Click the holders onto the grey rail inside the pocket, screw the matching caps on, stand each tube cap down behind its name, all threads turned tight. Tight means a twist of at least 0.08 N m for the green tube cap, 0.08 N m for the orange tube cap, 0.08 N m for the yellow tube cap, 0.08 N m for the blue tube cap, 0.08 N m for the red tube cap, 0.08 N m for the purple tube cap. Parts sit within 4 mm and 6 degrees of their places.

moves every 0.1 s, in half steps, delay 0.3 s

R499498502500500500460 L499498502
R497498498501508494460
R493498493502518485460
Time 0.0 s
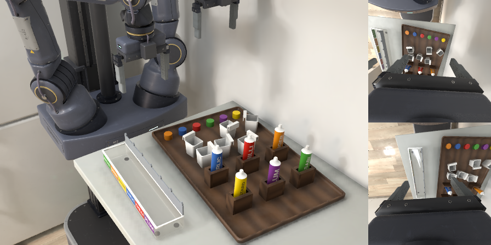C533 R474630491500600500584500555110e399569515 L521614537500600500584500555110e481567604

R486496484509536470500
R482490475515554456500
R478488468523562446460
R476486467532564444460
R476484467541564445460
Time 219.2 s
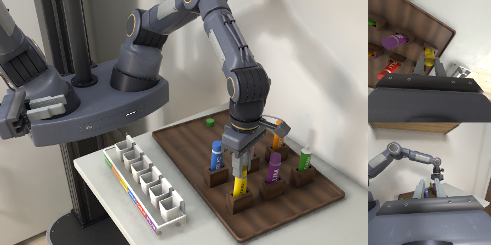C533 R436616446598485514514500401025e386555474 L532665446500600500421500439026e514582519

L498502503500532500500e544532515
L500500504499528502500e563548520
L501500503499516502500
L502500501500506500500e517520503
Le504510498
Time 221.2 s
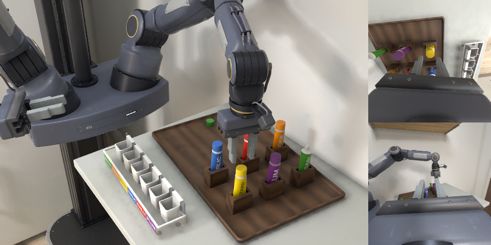C533 R436616446598485514514500401025e386556474 L531652450501600500408500461034e523581528

L489524592499388502500
L488534593501386503500
L488538593502384501500
L486540592502386501500
L484540591500388500500
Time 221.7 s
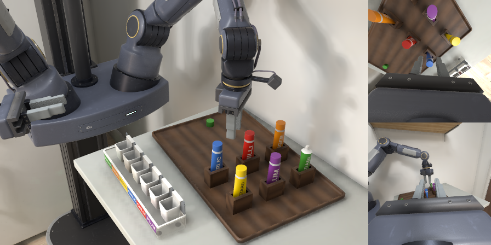C533 R436616446598485514514500401025e386556474 L529653470500600499470499405034e522568543

L487540590500388500500
L487540590502388501500
L487540590502388501500
L487540590500388500500
L486542592500386500500
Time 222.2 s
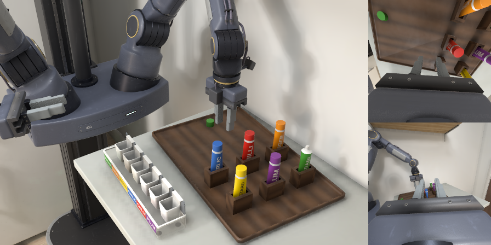C533 R436616446598485514514500401025e386556474 L525664495500600500568500427034e516558555

L486542592500386500500
L486540592502386501500
L487540590502388501500
L488540589500390500500
L489536583500398500500
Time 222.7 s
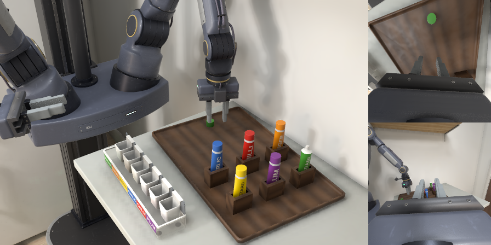C533 R436616446598485514514500401025e386556474 L522675518500600500598500520034e510553561

L491528565500420500500
L493518542501450498500
L496508521503476499500
L498502508502492501500
hold
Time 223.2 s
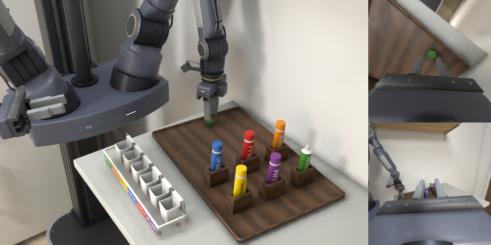C533 R436616446598485514514500401025e386556474 L519685539500600500544500590034e508552560

hold
L500498500
hold
L500510500
L499526502
L499534502
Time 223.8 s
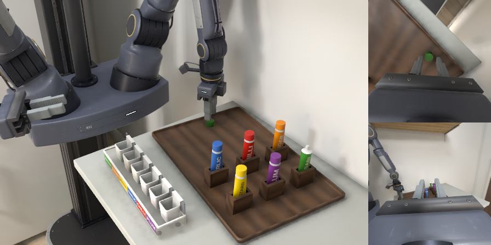C533 R436616446598485514514500401025e386556474 L519685540500600500541500591034e508552559

L497530501
L499520502
hold
L499500502
hold
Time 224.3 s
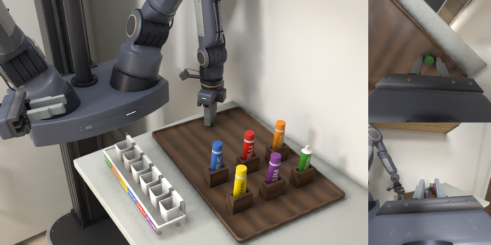C533 R436616446598485514514500401025e386556474 L519692540500600501541500591034e512556552

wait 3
L500498500
hold
hold
L499500502498500499487
hold
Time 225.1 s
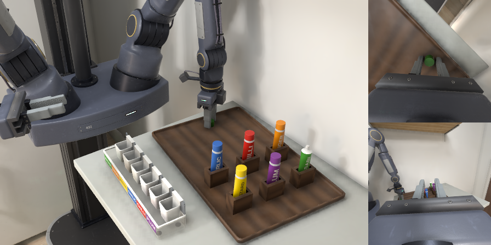C533 R436616446598485514514500401025e386556474 L519693540500600500541500591034e513557551

L499498502500500500500
L499498502
hold
hold
hold
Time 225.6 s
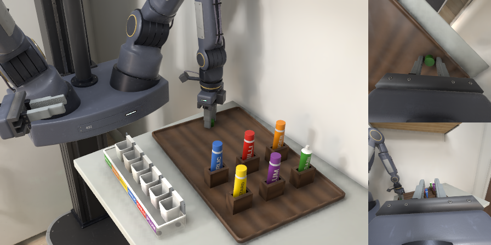C533 R436616446598485514514500401025e386556474 L519692540500600500541500591034e512557551

hold
hold
L499486502
L499464502
L501438498500496500500
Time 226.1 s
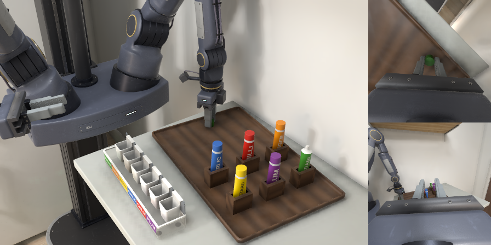C533 R436616446598485514514500401025e386556474 L519692540500600500541500591025e512557551

L506416494500490500500
L517404480500476500500
L529404464500458500500
L545418445500436500500
L560430429500416500500
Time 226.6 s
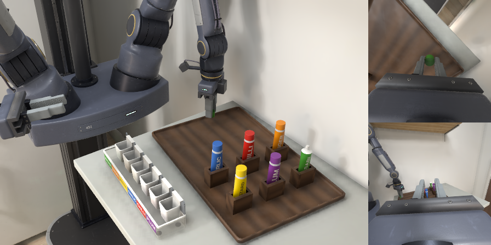C533 R436616446598485514514500401025e386556474 L520681539500600500538500593025e505549564

L570448416500402500500
L574464409500394500500
L577476404500388500500
L577488409498388499500
L581492406499386497500
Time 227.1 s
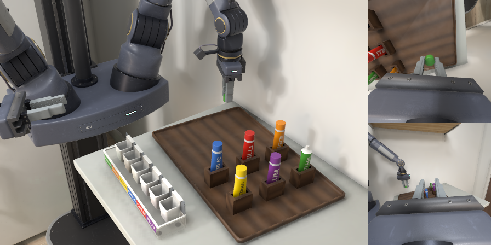C533 R436616446598485514514500401025e386556474 L532660523500600500476500597025e499546568

L581494406499388497500
L580494403498386499500
L578494407498388499500
L576492410498390499500
L573492411499394497500
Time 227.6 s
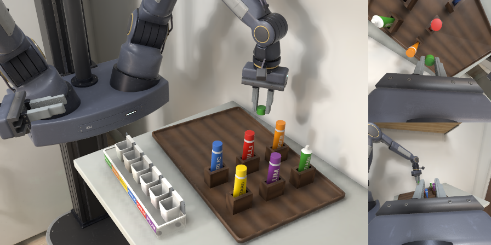C533 R436616446598485514514500401025e386556474 L553656497500600501404500528025e502556539

L560494429499414497500
L539498456498444499500
L522496479498470499500
L517496487498476499500e505544473
L512496488500482500500e492554460
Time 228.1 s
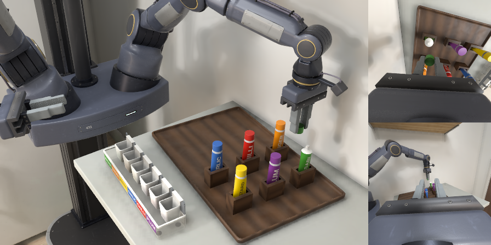C533 R436616446598485514514500401025e386556474 L572655474500600501421500439025e510579518

L503498490500492500500e492538471
hold
hold
hold
hold
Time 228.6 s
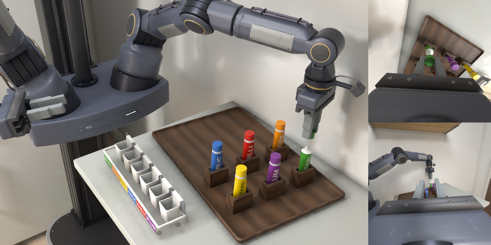C533 R436616446598485514514500401025e386555474 L576654469500600501435500424025e511590511

L501516503
L500532504
L500536504
L499526502
L499518502
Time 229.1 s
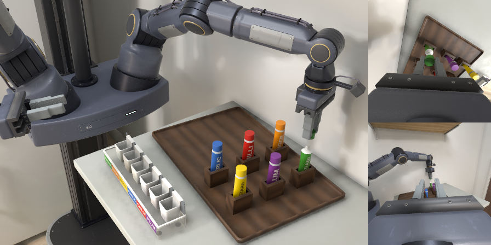C533 R436616446598485514514500401025e386555474 L576655469500600500435500424025e510590511

L498512503
L498508503
L499504502500506500500
L499504502500534500500
L499504502500564500500
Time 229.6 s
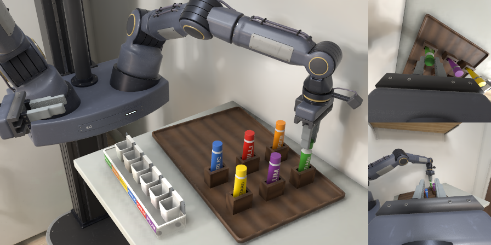C533 R436616446598485514514500401025e386555474 L576663469500600500435500424025e510592510

L501504503500590500500
L501504503500608500500
L501504503499614502500
L500504504499612502500e507500507
L498504503500616500500
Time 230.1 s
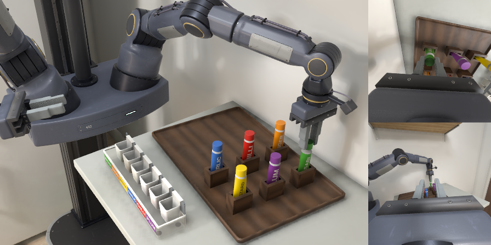C533 R436616446598485514514500401025e386555474 L576663469500600500410500456025e511591511

L498504503500614500500
L500504504500612500500
L500504504500612500500
L501504503500614500500
L501504503500614500500
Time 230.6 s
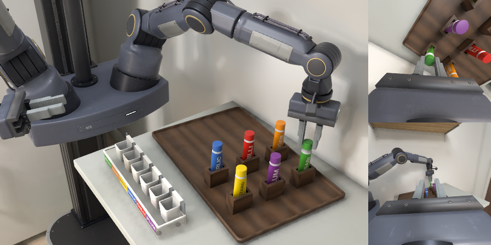C533 R436616446598485514514500401025e386556474 L576663469500600500417500555025e513589513

L500504504500614500500
L500504504500616500500
L500504504500614500500e510502506
L501504503500614500500
L500504504500614500500
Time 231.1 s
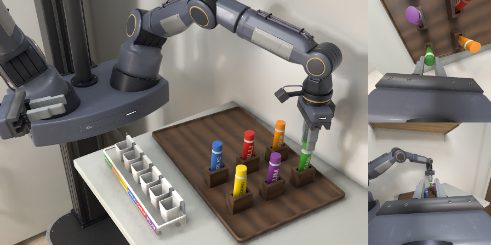C533 R436616446598485514514500401025e386556474 L576663469500600500504500600025e516587517

L500504504500614500500
L500504504500614500500
L501504503502614501500
L501504503500614500500
L500504504500610500500
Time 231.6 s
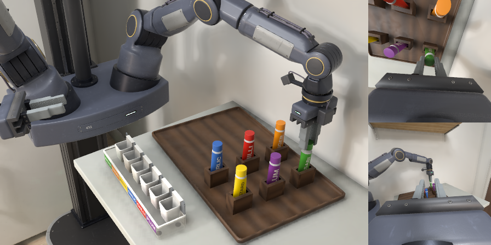C533 R436616446598485514514500401025e386556474 L576663469500600499593500538025e519586521

L500504504500600500500
L501502503501586498500e504504500
L501502503500550500500
L499502502500520500500
hold
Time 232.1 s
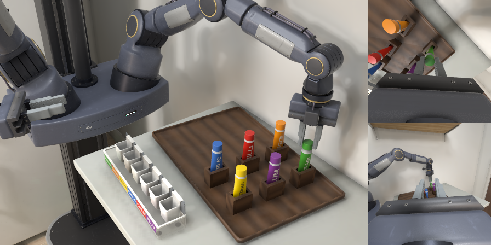C533 R436616446598485514514500401025e386556474 L576663469500600500587500451025e522586523

hold
L498502503500500500510
L498502503500500500507
hold
L501502503
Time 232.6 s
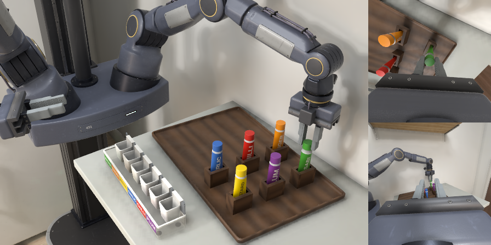C533 R436616446598485514514500401025e386556474 L576663469500600500574500433025e522586523

L501500503500482500500
L499498502500450500500
L499496502498418499500
L499498502498400499500
L499498502500392500500
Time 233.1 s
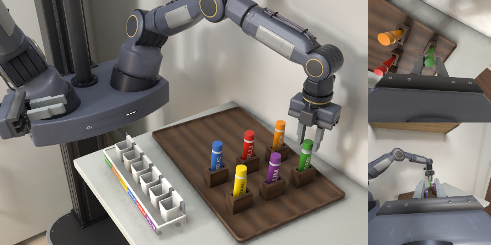C533 R436616446598485514514500401025e386556474 L576664469500600500580501441032e522586523

L499500502502386501500
L499498502500384500500
L498498503500386500500
L498498503500384500500e485508482
L499498502500386500500
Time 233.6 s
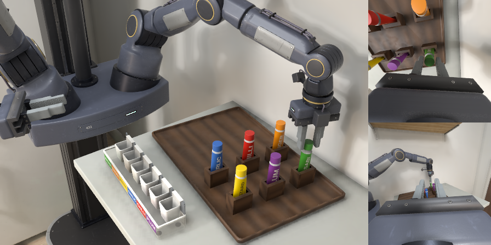C533 R436616446598485514514500401025e386555474 L577664469500600500595500531032e520587520

L497498501500386500500
L499498502500388500500
L499500502500384500500
L499500502500386500500
L499498502500386500500
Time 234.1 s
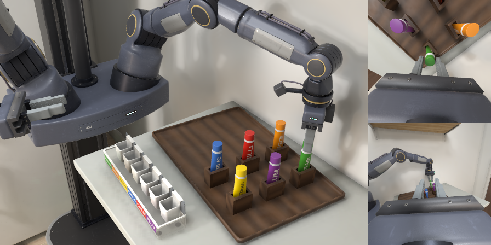C533 R436616446598485514514500401025e386555474 L576664469500600500520500598032e517588517

L499496502500384500500
L499498502500386500500
L501500503501386498500e489514487
L500500504501386498500
L499498502498386499500
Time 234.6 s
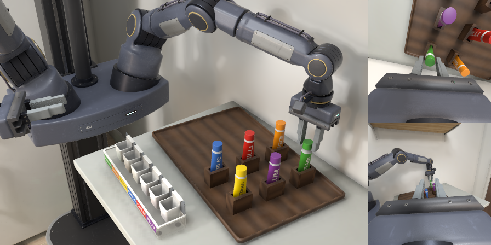C533 R436616446598485514514500401025e386555474 L576664469500600500425500566032e514589515

L499498502498386499500
L499498502500384500500
L498498503500404500500e495516485
L499498502500436500500
L499498502500462500500
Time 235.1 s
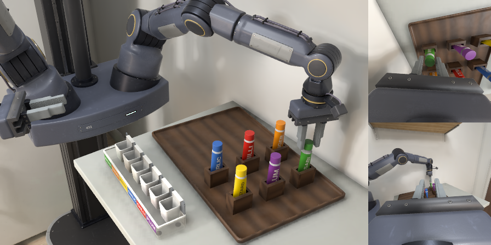C533 R436616446598485514514500401025e386555474 L576664469500600500405500468032e512591512

L499500502500470500500
L500500504500472500500
L498500503500472500500e486528480
L499498502500482500500e482536475
hold
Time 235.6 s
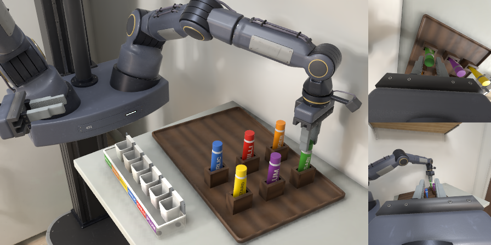C533 R436616446598485514514500401025e386555474 L576664469500600500432500426032e510593510

hold
hold
hold
L499498502500500500490
hold
hold
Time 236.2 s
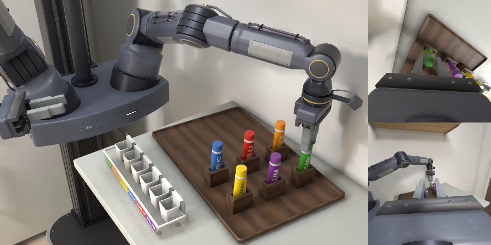C533 R436616446598485514514500401025e386555474 L576664469500600500441500420032e508597507

hold
L498498503500502500500
L498498503500528500500
L499498502500562500500
L501498503500590500500
L501498503500608500500e503496507
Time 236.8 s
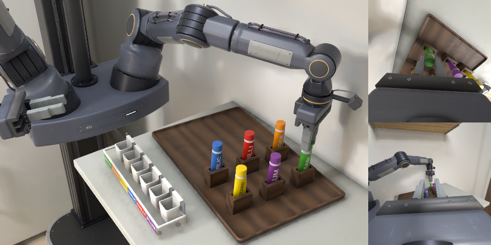C533 R436616446598485514514500401025e386555474 L576664469500600500434500425025e508597507

L500498504498614499500
L498500503498618499500
L499498502500620500500
L499498502500618500500e509498505
L501498503499616502500
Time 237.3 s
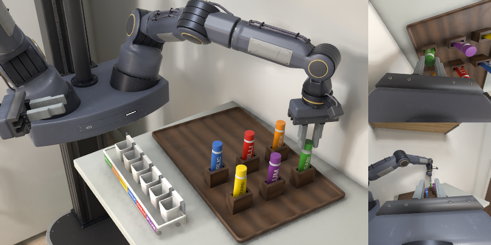C533 R436616446598485514514500401025e386555474 L576664469500600500400500499025e509595508

L499498502500616500500
L499500502500618500500
L499500502500618500500
L501498503499616502500e511498509
L501498503499616502500
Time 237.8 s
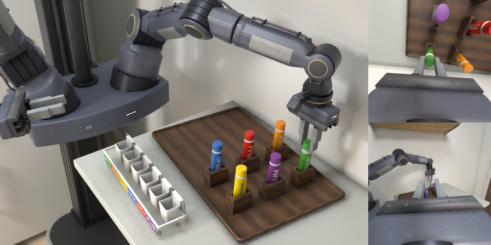C533 R436616446598485514514500401025e386556474 L576664469500600500452500588025e511592510

L499498502498616499500
L499498502498618499500
L499498502500618500500
L499500502500618500500e510500506
L499500502500618500500
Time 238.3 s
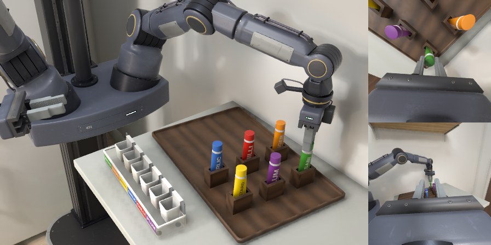C533 R436616446598485514514500401025e386555474 L576664469500600500555500584025e513590513

L499500502500616500500
L499498502500616500500
L499498502499618502500
L499498502499606502500e509502505
L499498502500592500500
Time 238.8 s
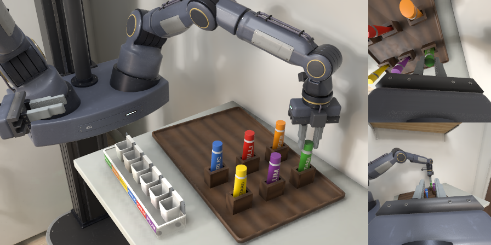C533 R436616446598485514514500401025e386556474 L576664469500600500598500480025e516588517

L497498501500558500500
L499498502500524500500
hold
hold
L499498502498500499510
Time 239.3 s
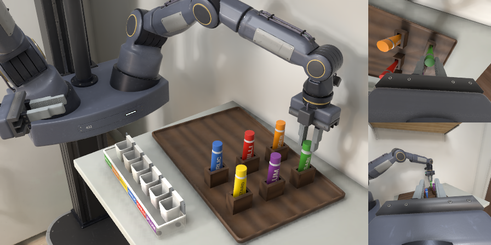C533 R436616446598485514514500401025e386555474 L576664469500600500565501424025e518588518

L499498502498500499507
hold
hold
hold
hold
